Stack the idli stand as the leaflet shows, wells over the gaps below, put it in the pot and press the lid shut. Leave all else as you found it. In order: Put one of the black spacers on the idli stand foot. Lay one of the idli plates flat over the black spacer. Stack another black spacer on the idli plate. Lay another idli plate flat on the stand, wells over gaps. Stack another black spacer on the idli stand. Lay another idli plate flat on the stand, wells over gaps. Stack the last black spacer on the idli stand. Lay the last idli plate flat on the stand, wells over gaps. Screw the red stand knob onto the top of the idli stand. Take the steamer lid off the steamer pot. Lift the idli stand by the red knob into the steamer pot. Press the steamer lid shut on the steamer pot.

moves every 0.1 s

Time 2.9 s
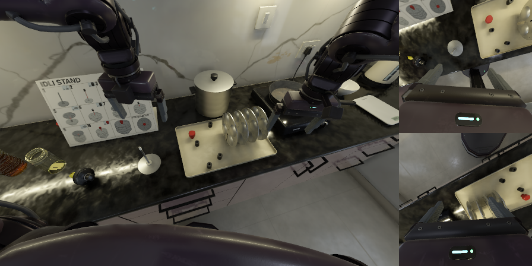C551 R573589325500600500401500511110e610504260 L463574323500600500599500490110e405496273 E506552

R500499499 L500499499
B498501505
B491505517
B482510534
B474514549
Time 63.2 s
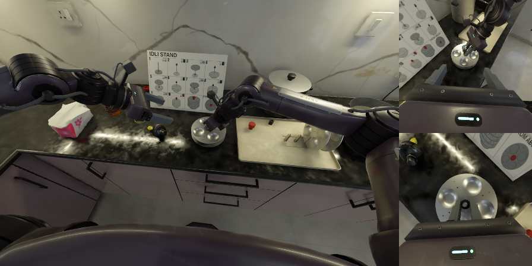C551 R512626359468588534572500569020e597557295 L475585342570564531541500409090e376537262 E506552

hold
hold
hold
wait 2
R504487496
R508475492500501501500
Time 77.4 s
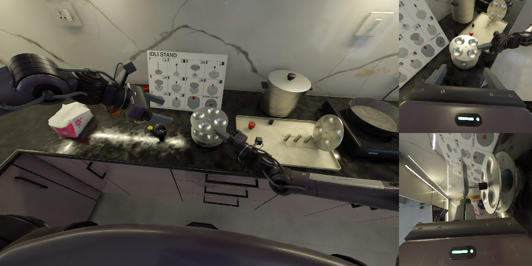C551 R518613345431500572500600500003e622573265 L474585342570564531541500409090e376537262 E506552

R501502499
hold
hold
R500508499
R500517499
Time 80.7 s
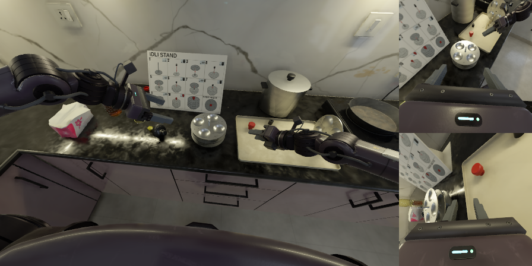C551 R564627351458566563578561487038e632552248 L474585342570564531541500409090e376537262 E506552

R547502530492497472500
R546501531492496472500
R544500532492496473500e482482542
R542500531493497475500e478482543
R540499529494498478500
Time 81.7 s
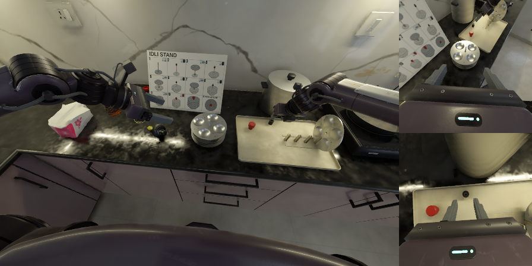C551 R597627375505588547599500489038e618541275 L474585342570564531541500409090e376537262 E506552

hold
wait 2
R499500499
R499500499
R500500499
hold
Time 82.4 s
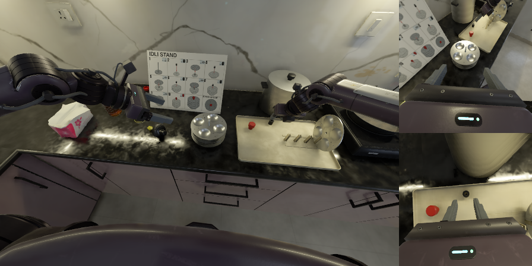C551 R597627375505588547599500489038e618541276 L474585342570564531541500409090e376537262 E506552

hold
R501509504
R501519509
R502526512
R502527513
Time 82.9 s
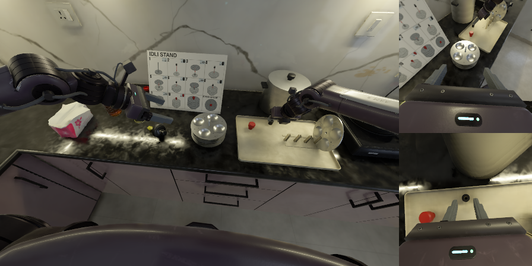C551 R598636380505588547599500489038e615545280 L474585342570564531541500409090e376537262 E506552

R502523511
R502516508
R501508503
hold
R500499499
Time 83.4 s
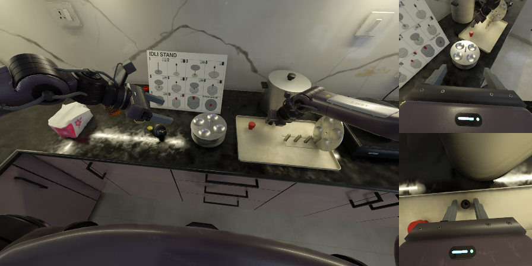C551 R598643383505588547599500489038e612549284 L474585342570564531541500409090e376537262 E506552

R500499499500500500462
hold
hold
hold
hold
hold
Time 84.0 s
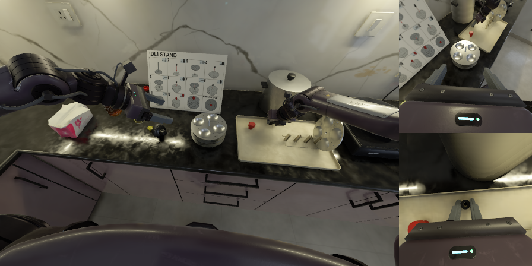C551 R598643383505588547599500489021e612549284 L474585342570564531541500409090e376537262 E506552

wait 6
R501498499
hold
hold
hold
R500485498
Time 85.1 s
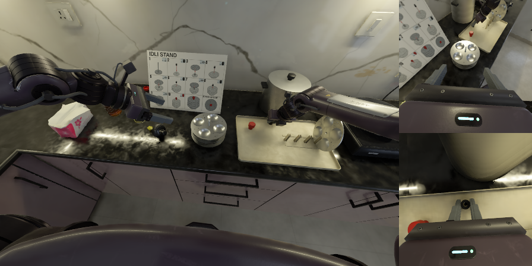C551 R598642383505588546599500489021e612549284 L474585342570564531541500409090e376537262 E506552

R499471498
R493460497500501500500e500480498
R485457495
R474458492500502500500
R464463489499502500500
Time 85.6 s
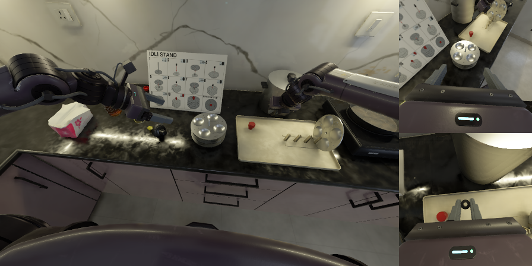C551 R590621380506588547599500487021e613539281 L474585342570564531541500409090e375537262 E506552

R458467488499502500500
R456470487
R453473486499501500500
R452475487500502501500e481485513
R452478486500502501500e478485514
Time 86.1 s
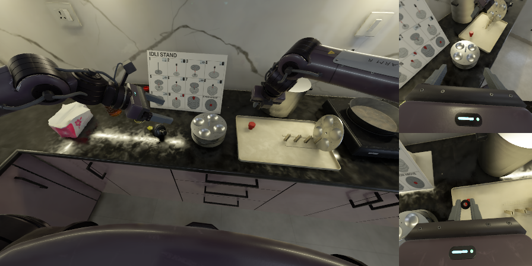C551 R565606374507588546599501484021e607531285 L474585342570564531541500409090e376537262 E506552

R452480486
R451482486499502500500
R450484486
R449487485500502500500e464484515
R448490485500502500500e459479512
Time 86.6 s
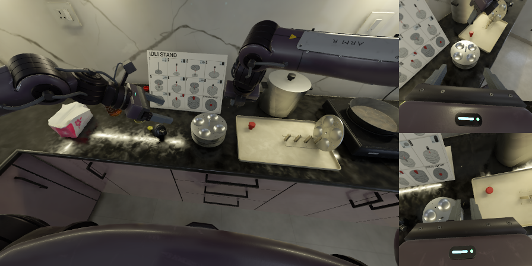C551 R537597366509589545598500480021e592523292 L475585342570564531541500409090e376537262 E506552

R448495485500503500500e454479510
R450502485500504500500e452482508
R456511487501504500500e454491508
R465519490501505500500e461504510
R481523494e476511509
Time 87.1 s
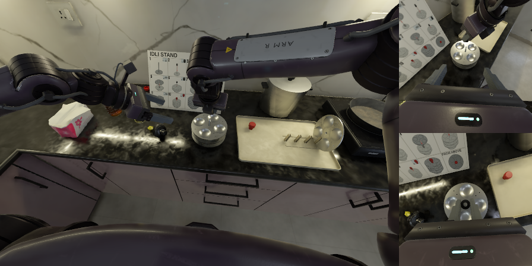C551 R514603360513588545596500473021e569517297 L475585342570564531541500409090e377537262 E506552

R495522497
R501513498501501501500
hold
R501499498500500500500
hold
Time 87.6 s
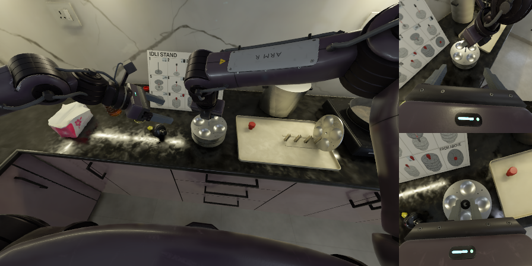C551 R513608360513588545596500472021e566520299 L475585342570564531541500409090e376537262 E506552

hold
R501500499
R502502498
R502503498
R502504498
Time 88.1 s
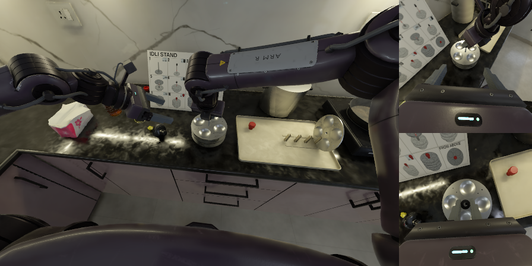C551 R513609360513588545596500472021e566520299 L475585342570564531541500409090e376537262 E506552

R501505498
R500505498
R500505499
hold
hold
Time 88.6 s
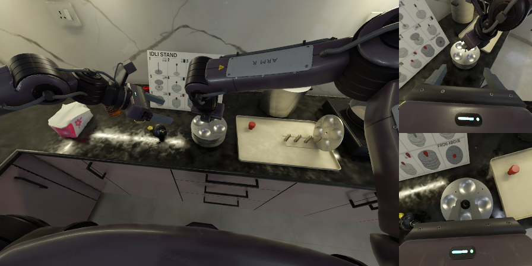C551 R513611360513588545596500472021e566521299 L475585342570564531541500409090e376537262 E506552

hold
R500508498
R500517498
R500519499
R501522498499499501513
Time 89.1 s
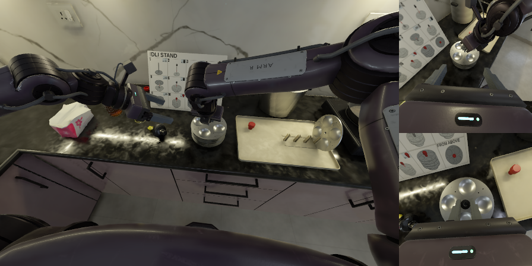C551 R513614361514587548596500471021e565523302 L475585342570564532541501409090e376537264 E506552

R501523498
hold
R501519500
hold
R501496495500500500500
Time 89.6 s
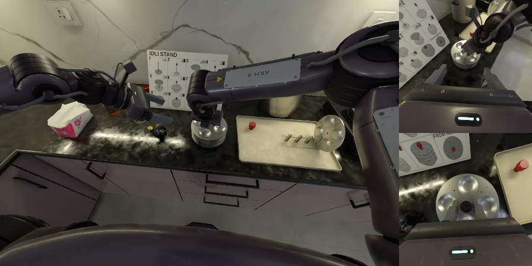C552 R513620359513588545596500472034e565526300 L475585341570564531541500409090e376537261 E506552

hold
hold
hold
hold
hold
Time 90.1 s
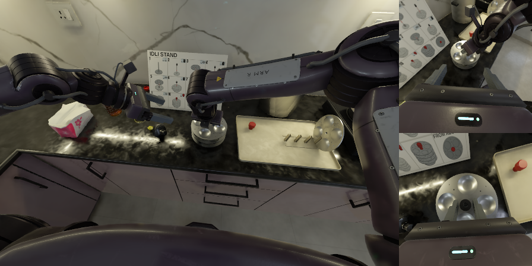C552 R513619360513588545596500472034e565526301 L475585342570564531541500409090e376537262 E506552

R502499498
R502499499
hold
hold
hold
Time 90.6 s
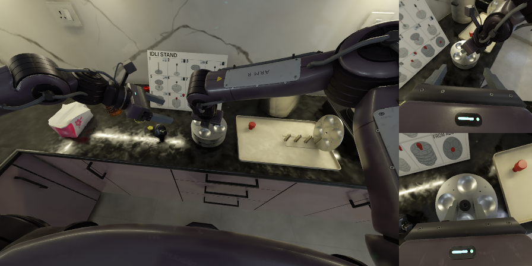C551 R513619360513588545596500472034e565526301 L475585342570564531541500409090e376537262 E506552

R500487493
R498475488
R498467486500502503500
R501467484499504508500e518484491
R509472485497508518500
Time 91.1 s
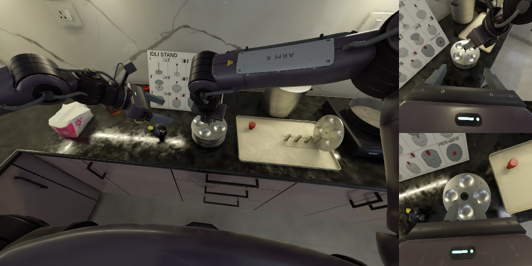C551 R513606354507590544594508468034e571519298 L475585342570564531541500409090e377537262 E506552

R519479487496513528490
R529484488496517532500
R535488487497519533500
R539491486497520532500
R541493487498521531500e566533444
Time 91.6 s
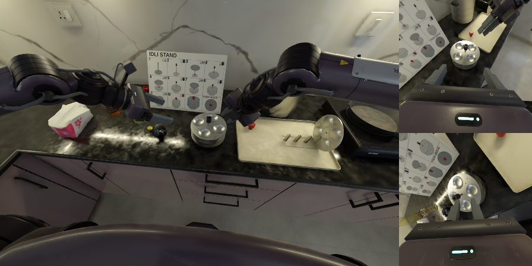C551 R529598347469585543559553439024e610529281 L474585342570564531541500409090e375537262 E506552

R544496488499522530500e557535435
R548499488499523530500e546535428
R551501488498524528500
R552503488498524526500
R552504489499524524500
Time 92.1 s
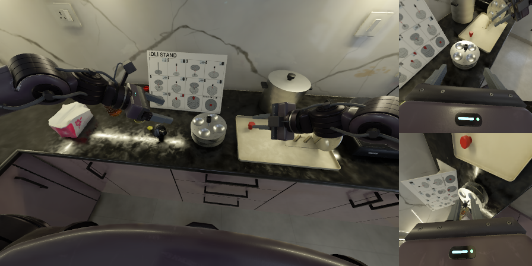C551 R556599341452564560494566425024e633547242 L474585342570564531541500409090e375537262 E506552

R552506490499524522500
R551507489499523521500
R552508489499523520500
R553509489498524519500
R552511489498524519500e489508463
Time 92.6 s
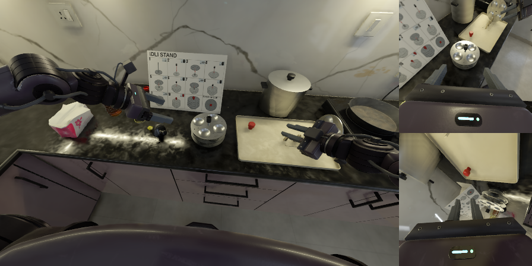C551 R585603336462548579439551439024e631553212 L474585342570564531541500409090e376537263 E506552

R552512489498524518500
R553512489498524517500
R553513488497523515500
R553513488497523515500e492503484
R552514488497523515500e493506488
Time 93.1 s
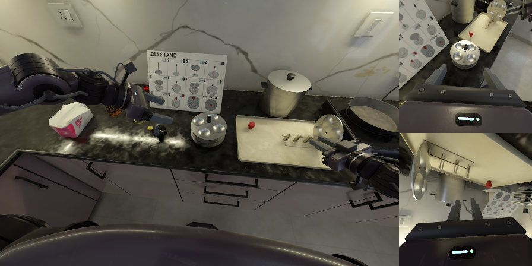C551 R614610330486544589406523473024e626555197 L474585342570564531541500409090e376537263 E506552

R552514488497523514500e494506490
R551514488497522513500e496504493
R547514488497520512500e498503497
R537511490497516509500e499503498
R525507493498511506500
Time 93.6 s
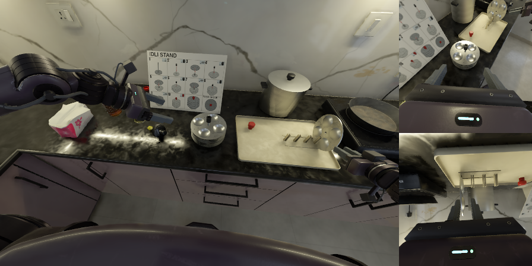C551 R637618325506548588400502506024e623558193 L474585342570564531541500409090e375537263 E506552

R512503496499506503500
R503500498
hold
hold
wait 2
R498499499
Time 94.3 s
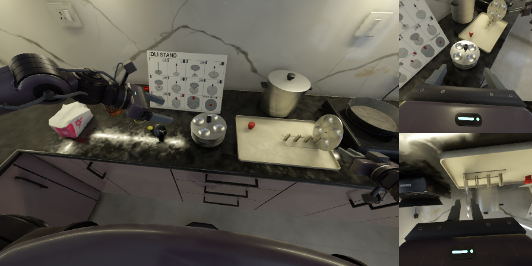C551 R641618324510549587401500511024e623558193 L474585342570564531541500409090e376537263 E506552

R497499499
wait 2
R499499499
hold
R500501502
R501505510
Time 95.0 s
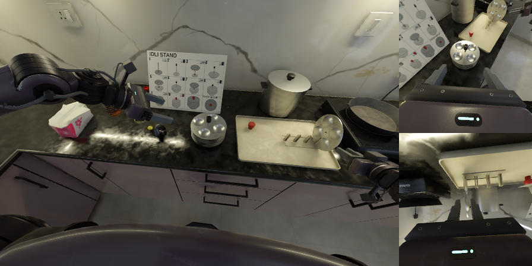C551 R640619325509549587401500511024e623558194 L474585342570564531541500409090e376537263 E506552

R501508517499500500500
R502510521
R503511520
R502508516
R500504510e507493518
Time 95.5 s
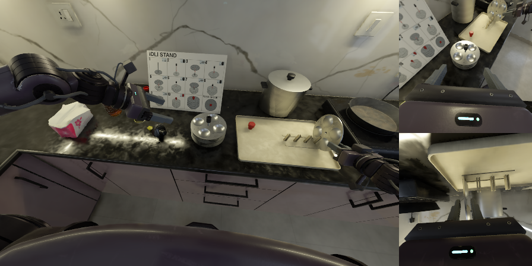C551 R641624335509550586401500511024e629557206 L474585342570564531541500409090e375537262 E506552

R499501503
hold
hold
R499499499500500500476
hold
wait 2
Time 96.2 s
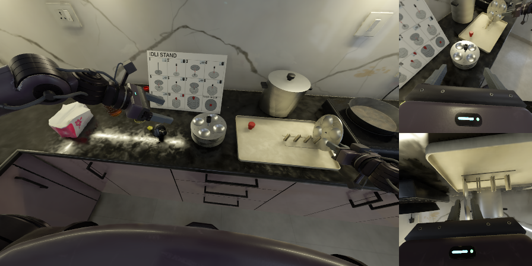C551 R641625336509550586401500511024e630556208 L474585342570564531541500409090e375537263 E506552

hold
hold
R499499499
hold
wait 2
R499486499
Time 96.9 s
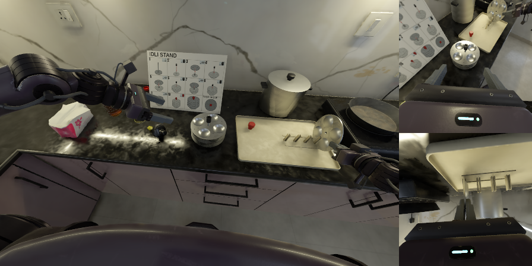C551 R641625336510550586401500511003e630555208 L474585342570564531541500409090e375537263 E506552

R499472499
R499461499
R497456499501499498500
R490454502502491492500
R480457505503483486500e498501496
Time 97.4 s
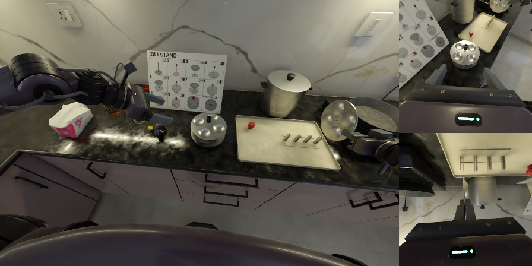C551 R639603337505549587400508502003e628556202 L474585342570564531541500409090e375537263 E506552

R468463508505479482500e499503498
R457468510506477480500
R450474511507477480500
R447479510507479481500
R447483509507481482500
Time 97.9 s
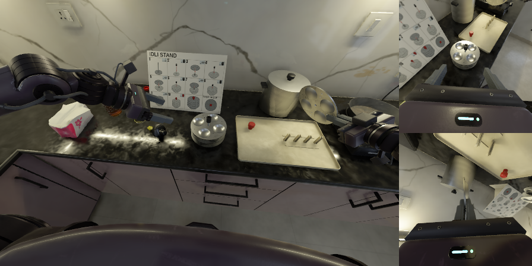C551 R614589342485541590417544466003e628555203 L474585342570564531541500409090e376537263 E506552

R446487509508482483500
R446491508508483484500e506498517
R446494508509484484500e506500521
R446496507509485485500
R445498506509486486500
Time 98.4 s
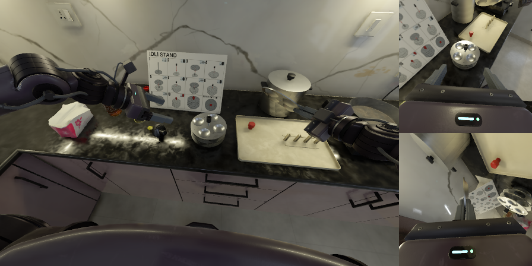C551 R584586347468534588448572454003e632553213 L474585342570564531541500409090e376537263 E506552

R445502506510487487500
R446504506511487488500
R446506505511488488500
R447509504512489488500
R448511504513490489500e499501548
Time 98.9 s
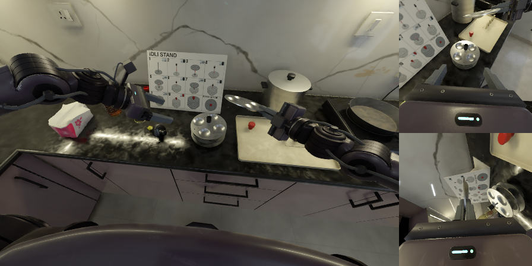C551 R555590351455525586477590462003e634552232 L474585342570564531541500409090e376537262 E506552

R449513504514491490500e494504552
R450516503515491491500e490509553
R452520502516491492500
R458523502519492492500
R466526500520492493500
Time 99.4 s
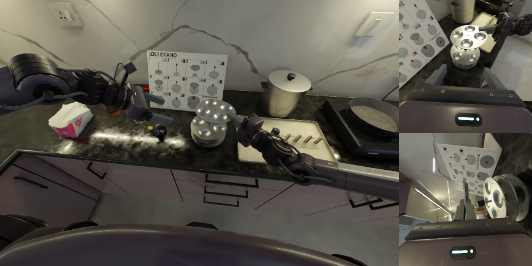C551 R529601353444507583498599490003e627559260 L474585342570564531541500409090e376537262 E506552

R480524499514495496500
R494519498507498499500
R500510498
hold
hold
